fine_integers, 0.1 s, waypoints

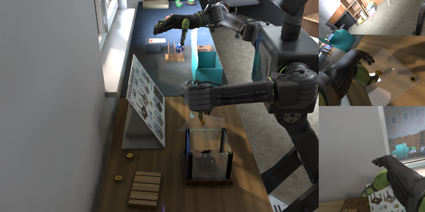R 455 -93 1277, 50 72 -47, 86 -36 35, 96, tips 15 -12 123, 21 106 124, 4 106 125, -13 107 122, -28 104 102. L 291 -157 855, -1 -1 -100, 58 82 -1, 43, tips 15 -18 124, 23 -76 126, 7 -75 125, -10 -40 66, -21 -39 60. Camera 480 1144 1754, 1 -84 -54, -100 0 -2
45489,-9344,127729,-19144,-15773,-14253,9600,1494,-1202,12307,2111,10564,12424,394,10632,12533,-1255,10667,12163,-2815,10435,10223,29132,-15700,85468,-9472,-29854,178,4261,1479,-1789,12420,2328,-7560,12558,672,-7540,12546,-1012,-4015,6637,-2147,-3875,5966

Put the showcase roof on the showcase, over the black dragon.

45513,-9292,127713,-19140,-15792,-14259,9600,1492,-1201,12307,2112,10562,12425,393,10631,12533,-1256,10666,12164,-2815,10434,10224,29630,-14698,84468,-9453,-29835,101,4278,1490,-1741,12410,2325,-7466,12555,669,-7546,12542,-1022,-4013,6619,-2117,-3878,5980
